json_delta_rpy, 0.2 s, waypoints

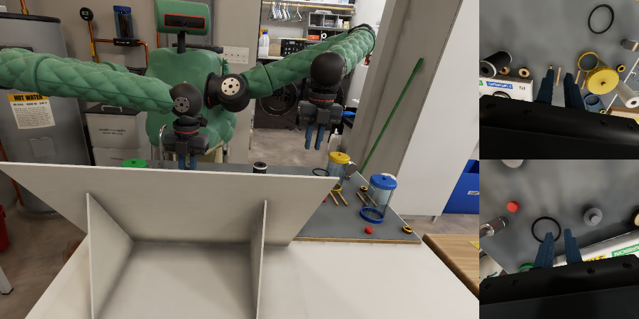R 544 245 958, 0 0 -100, -8 100 0, 18. L 420 581 1051, 1 0 -100, -19 98 0, 18. Base. Camera 1135 521 1314, -88 -19 -43, -24 97 6

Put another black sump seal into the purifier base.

{"right": {"position": {"x": 0.0, "y": -0.4, "z": 0.2}}, "left": {"position": {"x": -42.2, "y": 29.7, "z": -0.5}, "rotation": {"roll": 0.0, "pitch": 0.5, "yaw": 1.5}}}
